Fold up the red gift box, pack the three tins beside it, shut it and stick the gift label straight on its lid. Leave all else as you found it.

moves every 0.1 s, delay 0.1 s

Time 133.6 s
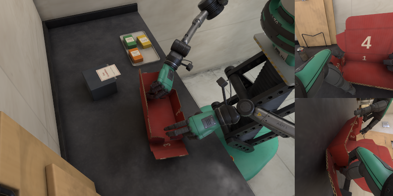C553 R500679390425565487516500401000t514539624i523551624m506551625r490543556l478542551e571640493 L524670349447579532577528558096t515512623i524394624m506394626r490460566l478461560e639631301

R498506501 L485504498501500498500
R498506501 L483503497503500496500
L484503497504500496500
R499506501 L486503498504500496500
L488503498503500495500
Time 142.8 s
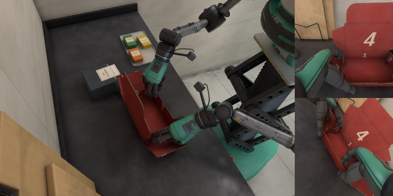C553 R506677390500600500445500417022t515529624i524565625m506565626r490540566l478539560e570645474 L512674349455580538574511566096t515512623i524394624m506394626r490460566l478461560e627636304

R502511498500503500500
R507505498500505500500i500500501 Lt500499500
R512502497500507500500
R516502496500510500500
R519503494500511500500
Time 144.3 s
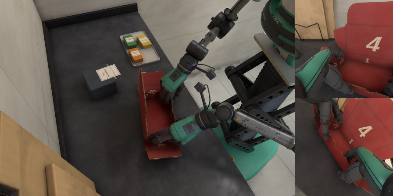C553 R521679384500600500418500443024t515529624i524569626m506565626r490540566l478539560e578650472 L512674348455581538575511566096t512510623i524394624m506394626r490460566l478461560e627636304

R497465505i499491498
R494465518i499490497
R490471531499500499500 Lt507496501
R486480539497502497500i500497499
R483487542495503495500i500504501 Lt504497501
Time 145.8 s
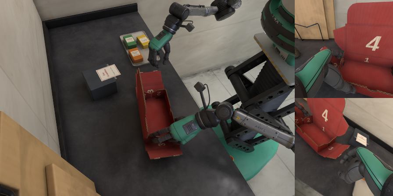C553 R511667424510598481412500453021t515529624i523565625m506565626r490540566l478539560e587646499 L512674348454580538574511566096t517511623i524394624m506394626r490460566l478461560e627636305

hold
Lt499496501
R498501497
R497502497
hold
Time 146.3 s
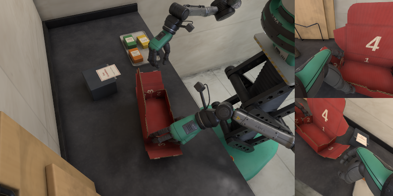C553 R511668424510598481412500453021t515529624i523565625m506565626r490540566l478539560e587646498 L512674348454580538574511566096t516511623i524394624m506394626r490460566l478461560e627636305

hold
Lt499496501
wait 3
Lt499497500
hold
hold
Lt499498500
hold
Li493516504
hold
Li493515503
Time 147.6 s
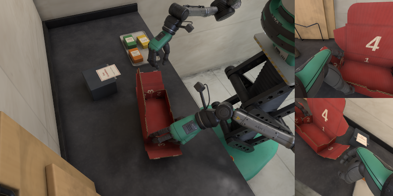C553 R511668424510598481412500453021t515529624i523565625m506565626r490540566l478539560e587646498 L512674348454580538574511566096t515510622i524394624m506394626r490460566l478461560e627636305

hold
hold
hold
Lt500498501i493516504
hold
Lt501498501
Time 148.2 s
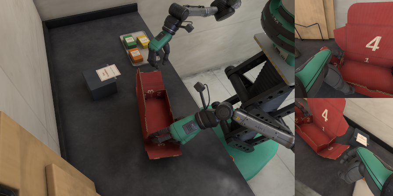C553 R511668424510598481412500453021t515529624i523565625m506565626r490540566l478539560e587646498 L512674348455580538574511566096t515510623i524394624m506394626r490460566l478461560e627636305

Li493515503
hold
Lt501498500
hold
hold
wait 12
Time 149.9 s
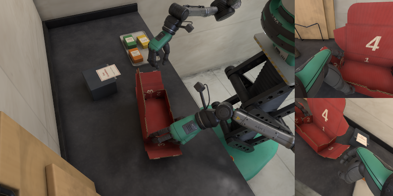C553 R511668424510598481412500453021t515529624i523565625m506565626r490540566l478539560e587646498 L512674348454580538574511566096t515509622i524394624m506394626r490460566l478461560e627636305

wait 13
Lt500498500
hold
hold
hold
hold
hold
R483503497500495500500
R470506495500490500500
R476509493500492500500
R491511493
R499509493
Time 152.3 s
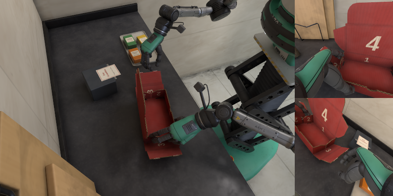C553 R503670422512598482417500445022t515529624i523565625m506565626r490540566l478539560e581644495 L512674348454580538574511566096t515509622i524394624m506394626r490460566l478461560e627636305

R500505493500500500500
R500498489
R501492484
R502489481
R502488482
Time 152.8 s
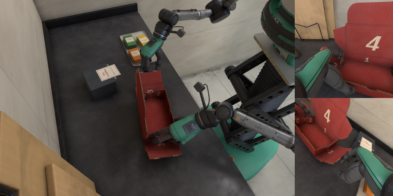C553 R503670417511598482417500445021t515529624i523565625m506565626r490540566l478539560e579645492 L512674348454580538574511566096t515509622i524394624m506394626r490460566l478461560e627636305

R502488483i501501500
R501489484
R501492486
R500495489 Li492515504
R499497494
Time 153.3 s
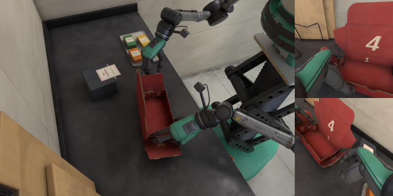C553 R505664408511598483417500445022t515529624i524566625m506565626r490540566l478539560e575645486 L512674348454580538574511566096t515509622i524394624m506394626r490460566l478461560e627636305

Li492515503
hold
Ri499500500
R499501499
hold
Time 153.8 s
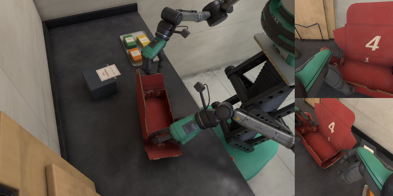C553 R505663408511598482417500445022t515529624i523565625m506565626r490540566l478539560e575645486 L512674348454580538574511566096t515510622i523396625m506394626r490460566l478461560e627636304

R499501499i500501501
hold
Ri501501500 Li493511503
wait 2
Li493512503
R499501498
R499500496
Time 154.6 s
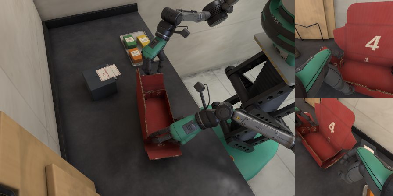C553 R505663408511598482417500445022t515529624i524565625m506565626r490540566l478539560e575645486 L512674348454580538574511566096t515509622i524394624m506394626r490460566l478461560e627636305

R500499494
R500498493
R499501499 L499501499500500500500
Ri502504501
hold
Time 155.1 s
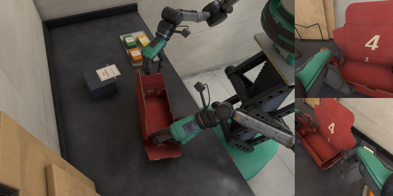C553 R505663407511598482417500445021t515529624i524565625m506565626r490540566l478539560e575645486 L512674348453580537574513566096t515509622i520398626m506394626r490460566l478461560e628637305

Lt501498501i496507502
Ri500501500 Li497506501
Lt502498501i497504501
Li498502501
Li499500500
Ri499500500 Li499500500
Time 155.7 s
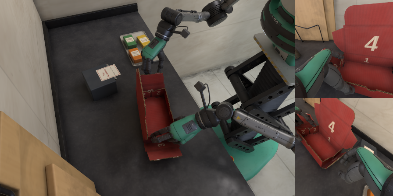C553 R505663407511598482417500445022t515529624i524566625m506565626r490540566l478539560e575645486 L512673348453580538574512566096t515510623i520399626m506394626r490460566l478461560e628636304

Ri499499500 Li500499500
Lt502499500i500499499
Ri500499500 Lt502499500i501499499
Li501498499
Li501497499
Li501496499
Ri501500500 Li501495498
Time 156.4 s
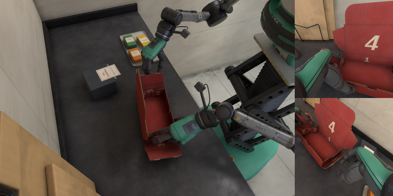C553 R505663407511598483417500445022t515529624i523565625m506565626r490540566l478539560e575645486 L512674348454580538574512566096t516509623i523397625m506394626r490460566l478461560e628636304

hold
Li500498499
Lt500499500
Li499497499
hold
hold
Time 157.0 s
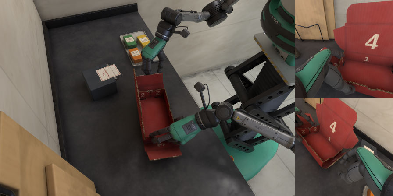C553 R505663407511598483417500445022t515529624i524565625m506565626r490540566l478539560e575645486 L512674348454580538574511566096t516509622i525394624m506393626r490460566l478461560e627636305

Li498499499
Lt500499500i498500500m500501500
Li497501500
hold
Lt499499500
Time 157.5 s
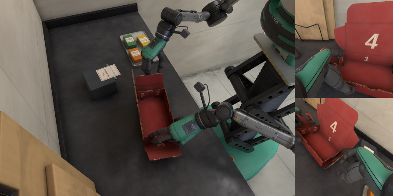C553 R505663407511598483417500445022t515529624i524565625m506565626r490540566l478539560e575645486 L512674348454580538574511566096t516509622i524392623m506393625r490460566l478461560e627636305

hold
Li497503501
Li497504502m500502500
hold
hold
hold
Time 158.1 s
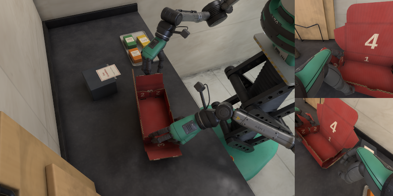C553 R505663407511598483417500445022t515529624i524565625m506565626r490540566l478539560e575645486 L512674348454580538574511566096t515509622i524393624m506394625r490460566l478461560e627636305

Li497504501
hold
Ri499500500
hold
Lm501501500
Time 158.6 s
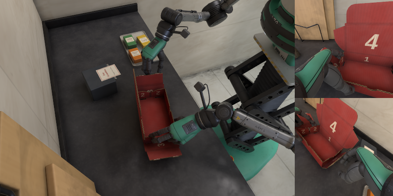C553 R505663407511598483417500445022t515529624i523565625m506565626r490540566l478539560e575645486 L512674348454580538574512566096t515509622i523393624m506394625r490460566l478461560e627636305

Li498504502
hold
hold
Lt500499501m501500500
Lm500499500
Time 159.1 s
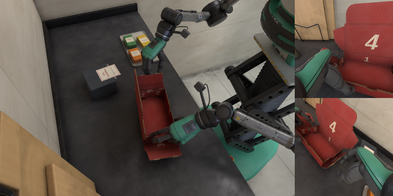C553 R505663407511598483417500445022t515529624i523565625m506565626r490540566l478539560e575645486 L512674348454580538574512566096t515510622i523396625m507395625r490460566l478461560e627636305

hold
Ri501501500 Lt501498500i498501500
hold
Li499500500
hold
Li499499500
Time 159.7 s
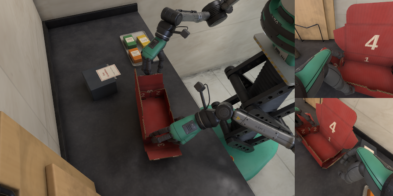C553 R505663407511598482417500445022t515529624i524566625m506565626r490540566l478539560e575645486 L512674348454580538574512566096t515510622i524396625m507394625r490460566l478461560e627636305

Li499499500
hold
Li498500500
hold
hold
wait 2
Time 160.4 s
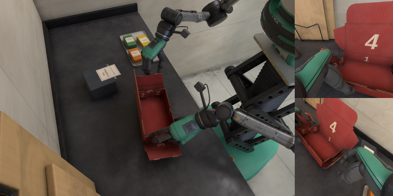C553 R505663407511598483417500445022t515529624i524565625m506565626r490540566l478539560e575645486 L512674348454580538574511566096t515509622i524394624m507393625r490460566l478461560e627636305

Ri500499500
hold
hold
Li498501500
hold
hold
Ri500501500 Lt501499500i498502501m499501500
Li498503501
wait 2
Lm501500500
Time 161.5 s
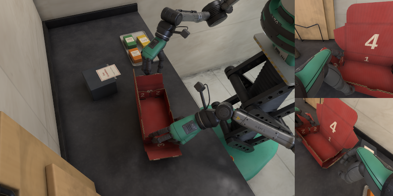C553 R505663407511598482417500445022t515529624i524565625m506565626r490540566l478539560e575645486 L512674348454580538574512566096t516509622i524393624m506394625r490460566l478461560e627636305

hold
Li497504501
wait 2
Li497506502
Li497507502
hold
Li498507502
Li498508502
Li498509502
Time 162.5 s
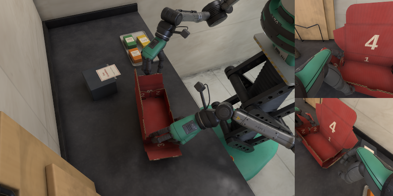C553 R505663407511598483417500445022t515529624i524566625m506565626r490540566l478539560e575645486 L512674348454580538574512566096t516510622i523395624m507394625r490460566l478461560e627636305

Li498510502
Li498511503
Li498511503
Li498511503
Li498508501
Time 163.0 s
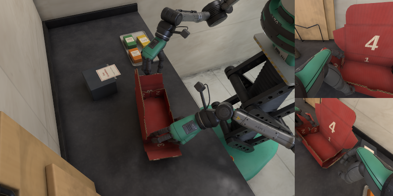C553 R505663407511598483417500445022t515529624i524566625m506565626r490540566l478539560e575645486 L512674348453580538574512566096t516510622i523400626m507394625r490460566l478461560e627636305

Ri500499500 Li498507501
Li498506501
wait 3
Ri500501500
Li498507501
hold
R500500499
R501498495 Lt501498501i498508502
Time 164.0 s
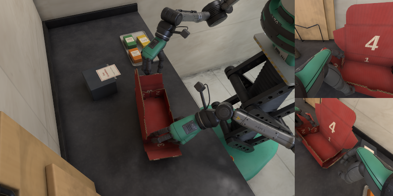C553 R505663407511598483417500445022t515529624i524565625m506565626r490540566l478539560e575645486 L512674348453580538574512566096t516510622i523399625m507394625r490460566l478461560e627636305

R503497491 Li498509502
R503497489
R502497489
R501497489501499500500
R501498490501498500500
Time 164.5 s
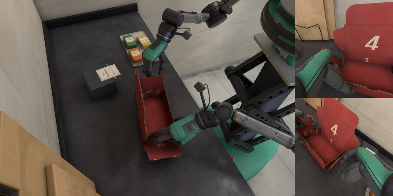C553 R506662402512598483417500444022t515529624i524565625m506565626r490540566l478539560e573645482 L512674348454580538574512566096t516510622i524400626m507394625r490460566l478461560e627636304

R501499492500498500500 Li497508502
R501499493499498500500
R500500496500498500500 L500506501t502499500
Ri500501501 L500507500
L501509500
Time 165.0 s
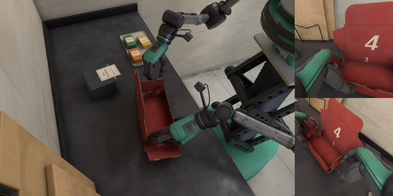C553 R506661399512598484419500442022t515529624i523565625m506565626r490540566l478539560e572645481 L512674348453580538574512566096t516509623i523401626m507394625r490460566l478461560e627636305

L501510500i497506501
R499500499 Li497505501
R499500499
Ri501501500 Lt500499500i496505500
hold
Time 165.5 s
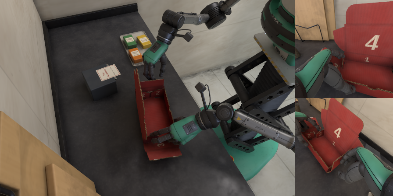C553 R507661399512598484419500442022t515529624i523565626m506565626r490540566l478539560e572645481 L512674348452580537574513566096t517509622i524400626m507394625r490460566l478461560e628637305

Li496505501
Ri500501499
Li496507502
hold
Lt499499500i496509502
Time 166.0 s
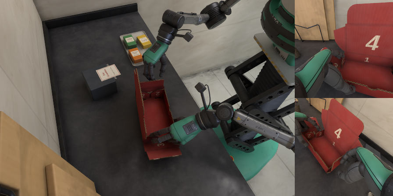C553 R507661399512598484419500442022t515529624i523565625m506565626r490540566l478539560e572645481 L512674348452580537574513566096t517509622i524399626m507394625r490460566l478461560e628637305

Ri501501501
hold
hold
Li495508501
hold
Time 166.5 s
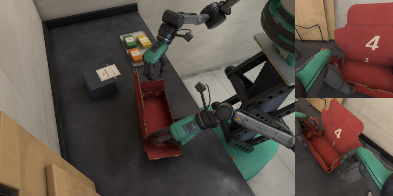C553 R507661399512598484419500442022t515529624i524565625m506565626r490540566l478539560e572645481 L512674348452580537574513566096t517509622i524399626m507394625r490460566l478461560e628637305

hold
Li495510502
Li495511502
hold
Ri500502500 Li496511502
Lt499499500
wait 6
Ri500501501
hold
hold
hold
hold
Ri500501500
hold
hold
hold
